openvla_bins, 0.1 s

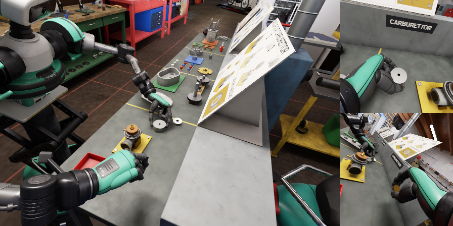R -93 156 479, 31 50 81, 67 -72 18, 16, tips 15 31 124, 23 59 125, 6 65 125, -10 43 56, -22 42 51. L -40 47 761, -8 99 -10, -100 -9 -3, 33, tips 15 -12 124, 15 -76 125, 6 -45 63, -10 -42 56, -22 -42 51. Camera 537, 9 -78 -62

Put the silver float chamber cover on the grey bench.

126 133 131 120 117 129 3 128 129 128 128 128 128 128 128 128 128 128 128 128 128 128 128 128 128 128 128 128 47 128 128 128 128 128 128 128 128 128 128 128 128 128 128 128
